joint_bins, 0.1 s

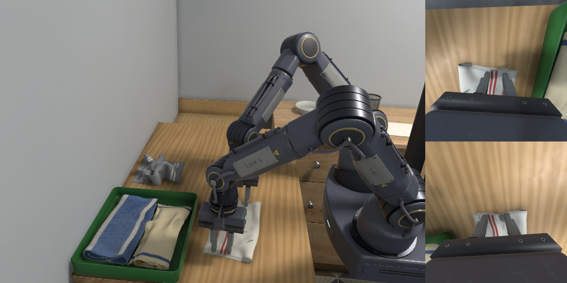R joints -26 51 7 94 -29 50 -33, 446 23 15, 0 0 -100, -100 10 0, 38. L joints 11 36 13 100 -37 50 -71, 475 232 15, -1 0 -100, 100 -10 -1, 28. Torso joints 486. Base. Camera 418 987 706, 10 -88 -46, -99 -13 2

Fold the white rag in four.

128 128 128 127 128 128 128 89 128 129 128 126 128 128 128 66 128 128 128 128
